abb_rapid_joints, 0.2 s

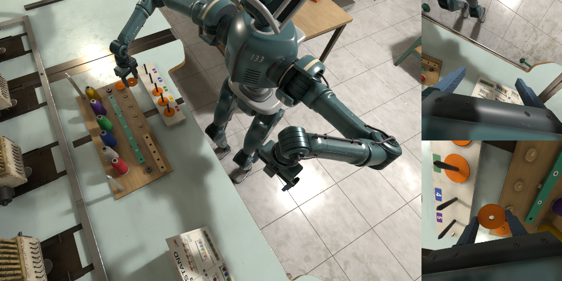R joints 85 82 -107 96 -93 68 -90, 389 -483 99, 1 0 -100, 97 26 1, 58. L joints 124 75 -97 112 108 -110 40, 363 359 385, 0 0 -100, 0 100 0, 110. Torso joints 475. Base. Camera 673 399 1068, -33 -32 -89, -74 68 3
T_ROB_R: MoveAbsJ [84.9,81.6,-106.7,95.5,-93.3,68.1,-90.3], vmax, fine, tool0;
T_ROB_R: g_MoveTo 58.3;
T_ROB_L: MoveAbsJ [123.9,74.7,-97.3,111.6,108.4,-110.1,39.7], vmax, fine, tool0;
T_ROB_L: g_MoveTo 110.0;
Set_torso [475.1];
Set_base [0.0,0.0,0.0];

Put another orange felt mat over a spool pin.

T_ROB_R: MoveAbsJ [86.9,91.0,-104.2,107.5,-95.3,73.5,-87.7], vmax, fine, tool0;
T_ROB_R: g_MoveTo 55.8;
